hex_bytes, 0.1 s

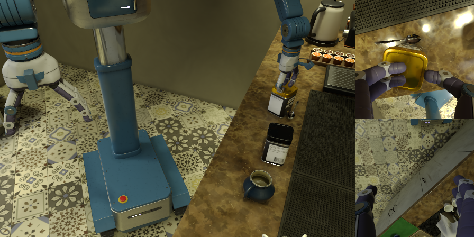R -262 383 466, 0 100 0, 94 0 34, 126, tips 0 -75 146, 12 74 147, -12 74 147. L 401 624 944, 7 100 0, -65 5 -76, 26, tips 0 22 129, 12 -21 131, -12 -21 130. Camera 1547, 0 63 78, 100 0 0

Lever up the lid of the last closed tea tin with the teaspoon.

8008008008008008000008008008008008008008008008007FB8057B983E7F1805CA4800800800800800800800800800
